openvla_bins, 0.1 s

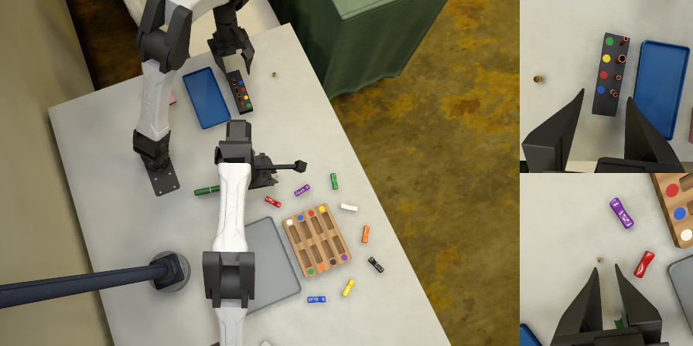R 38 10 1049, 27 23 94, 12 96 -27, 24. L -62 -276 1121, 9 62 78, -95 28 -12, 59. Camera 1061, 0 -28 -96

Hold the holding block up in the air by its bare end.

128 128 128 127 128 126 82 128 128 128 128 128 128 200
